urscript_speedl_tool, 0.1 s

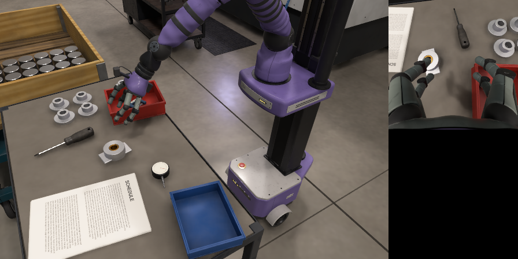R -253 607 810, -58 77 -25, -40 0 92, 85, tips 18 -50 146, 18 50 146, -18 50 147, -18 -50 147. Camera 1555, 0 65 76, 100 0 0

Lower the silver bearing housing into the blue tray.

speedl(in_tool([0.055, -0.129, 0.074, 0.40, -0.16, -0.56]), a=5)
rq_move(84)
set_thumb([0.000, 0.000, 0.000])
set_index([0.000, 0.000, 0.000])
set_middle([0.000, 0.000, 0.000])
set_ring([0.000, 0.000, 0.000])
